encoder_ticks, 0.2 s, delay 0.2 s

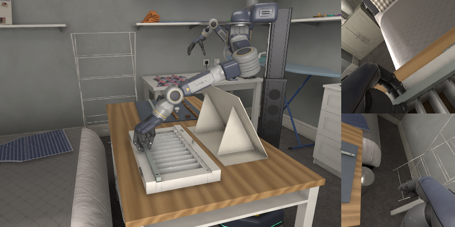R joints 84 64 -48 116 68 -101 12, 398 -380 328, 0 0 -100, 100 0 0, 96, tips 15 -12 123, 21 106 124, 4 106 125, -13 107 122, -28 104 102. L joints 95 73 -106 62 75 -30 8, 396 665 58, 1 2 -100, -84 -55 -2, 10, tips 14 -33 124, 24 -58 125, 5 -58 126, -10 -43 56, -22 -42 51. Torso joints 638. Base. Camera 32 1495 490, 28 -91 -31, -96 -29 -2
2999,2771,1497,3366,2819,903,2181,96,15,-12,123,21,106,124,4,106,125,-13,107,122,-28,104,102,3129,2874,837,2754,2906,1709,2143,10,14,-33,124,24,-58,125,5,-58,126,-10,-43,56,-22,-42,51,638,0,0,2048

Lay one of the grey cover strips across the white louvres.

2998,2771,1497,3366,2819,903,2181,96,15,-12,123,21,106,124,4,106,125,-13,107,122,-28,104,102,3129,2874,837,2753,2906,1708,2143,14,14,-31,125,24,-61,126,6,-61,126,-11,-42,56,-21,-42,51,638,0,0,2048
